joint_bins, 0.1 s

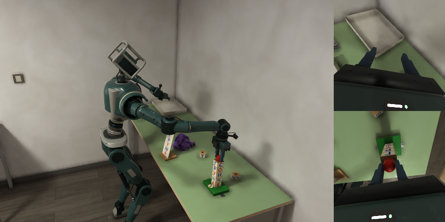R joints 80 73 -81 61 -92 88 -16, 448 -601 222, -1 0 -100, 7 -100 -1, 31. L joints 101 66 -125 112 -154 74 110, 524 435 226, 62 53 -57, 66 -75 1, 70. Torso joints 422. Base. Camera -296 -1579 1013, 35 85 -39, 93 -38 2

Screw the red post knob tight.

127 128 130 128 128 128 172 49 128 128 128 128 128 128 128 162 128 128 128 128
